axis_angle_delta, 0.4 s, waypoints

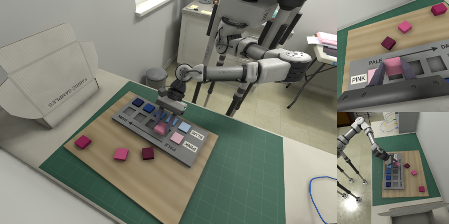R 785 68 79, 64 13 -75, 19 -98 -1, 43. Base. Camera 1041 312 587, -49 -42 -76, -69 72 6

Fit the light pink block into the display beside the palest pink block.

position: -1.4 0.2 -1.6; rotation: -0.12 0.95 0.29 0.3; gripper: 3.3
base: 0.0 0.0 0.0
